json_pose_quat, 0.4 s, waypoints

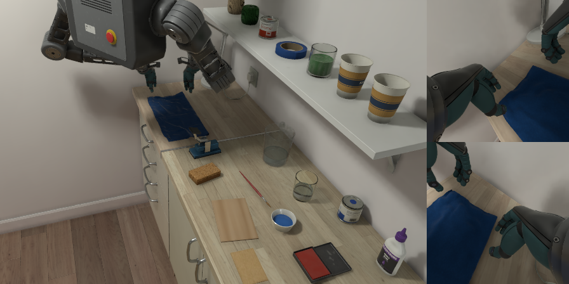R 474 82 78, -15 -20 -97, 56 79 -25, 42, tips 15 18 124, 21 75 125, 4 75 125, -13 76 121. L 368 229 76, 7 -11 -99, -80 -60 1, 42, tips 15 -18 124, 21 -75 126, 4 -75 125, -13 -76 122. Base. Camera -846 -1006 958, 67 47 -57, 60 -80 6
{"right": {"position": [0.474, 0.082, 0.078], "rotation": [0.044, -0.300, -0.946, 0.119], "gripper": 0.042, "thumb": [0.015, 0.018, 0.124], "index": [0.021, 0.075, 0.125], "middle": [0.004, 0.075, 0.125], "ring": [-0.013, 0.076, 0.121]}, "left": {"position": [0.368, 0.229, 0.076], "rotation": [0.033, 0.892, -0.448, 0.055], "gripper": 0.042, "thumb": [0.015, -0.018, 0.124], "index": [0.021, -0.075, 0.126], "middle": [0.004, -0.075, 0.125], "ring": [-0.013, -0.076, 0.122]}, "base": [0.000, 0.000, 0.000]}

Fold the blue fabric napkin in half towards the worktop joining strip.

{"right": {"position": [0.484, 0.149, 0.053], "rotation": [0.027, -0.282, -0.959, 0.003], "index": [0.021, 0.076, 0.125], "ring": [-0.013, 0.075, 0.121]}, "left": {"position": [0.373, 0.228, 0.047], "rotation": [0.038, 0.898, -0.435, 0.052]}}
